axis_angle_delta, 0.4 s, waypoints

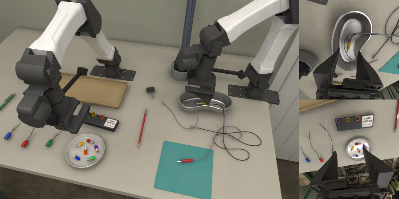R 398 -295 116, -8 2 -100, 1 100 2, 75. L 167 117 54, 0 -6 -100, 100 3 0, 53. Camera 807 43 705, -66 -16 -74, -22 98 -1

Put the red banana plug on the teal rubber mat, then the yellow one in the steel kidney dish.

right position: 0.0 0.0 0.0
left position: 3.1 -0.2 5.6; rotation: -0.86 -0.50 0.10 0.9; gripper: 7.5
